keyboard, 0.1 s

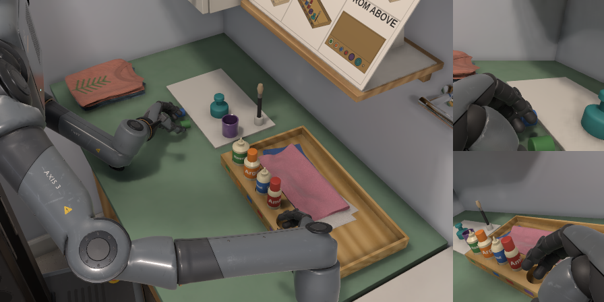R 93 849 654, -58 61 53, 68 1 74, 53, tips 17 12 124, 27 81 125, 6 81 125, -13 40 67. L -145 961 1133, 66 66 37, 33 18 -92, 38, tips 16 -19 124, 26 -74 125, 6 -74 125, -13 -40 66. Camera 991, -1 69 72, 100 1 0

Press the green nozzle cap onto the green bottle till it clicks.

R> x1 L> d3 f2 w1
